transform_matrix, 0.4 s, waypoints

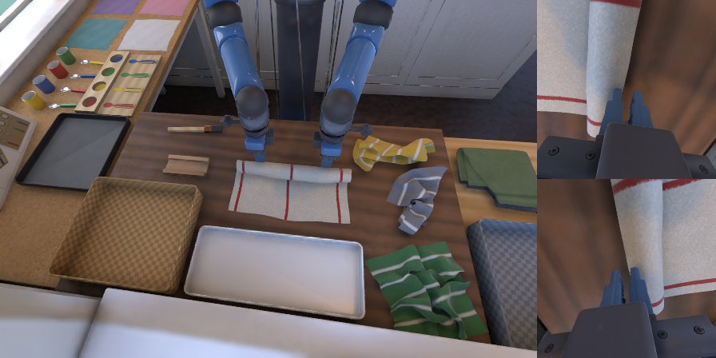R 413 -76 868, 1 0 -100, 100 -1 1, 12. L 414 124 867, 1 0 -100, -100 1 -1, 13. Base. Camera 858 51 1540, -47 -12 -87, -13 99 -6
right matrix: 0.007 1.000 0.005 0.413 1.000 -0.007 0.002 -0.076 0.002 0.005 -1.000 0.868; gripper: 0.012
left matrix: -0.006 -1.000 0.006 0.414 -1.000 0.006 0.001 0.124 -0.001 -0.006 -1.000 0.867; gripper: 0.013
base: 0.000 0.000 0.000

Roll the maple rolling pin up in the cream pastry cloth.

right matrix: 0.007 1.000 0.005 0.428 1.000 -0.007 0.002 -0.076 0.002 0.005 -1.000 0.868
left matrix: -0.006 -1.000 -0.004 0.429 -1.000 0.006 0.001 0.125 -0.001 0.004 -1.000 0.866
